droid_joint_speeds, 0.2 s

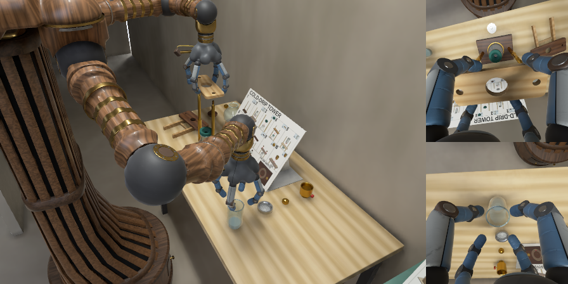R joints 85 83 -114 125 70 -74 -1, 472 -433 868, 0 0 -100, 71 71 0, 76, tips 0 -48 179, 48 0 178, 0 48 179, -47 0 178. L joints 26 88 -84 118 91 -97 39, 527 -15 1097, -1 1 -100, -58 81 1, 139, tips 0 77 179, 54 2 179, -2 -83 180, -58 -3 179. Torso joints 368. Base. Camera 91 -1104 1642, 32 75 -58, 92 -39 0

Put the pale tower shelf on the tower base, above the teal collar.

[0.00, 0.00, 0.00, 0.00, 0.00, 0.00, 0.00, 0.61, 0.000, 0.000, 0.000, 0.000, 0.000, 0.000, 0.000, 0.000, 0.000, 0.000, 0.000, 0.000, -0.04, -0.06, -0.07, -0.02, -0.09, 0.04, 0.02, 0.37, 0.000, 0.000, 0.000, 0.000, 0.000, 0.000, 0.000, 0.000, 0.000, 0.000, 0.000, 0.000, 0.001, 0.000, 0.000, 0.00]
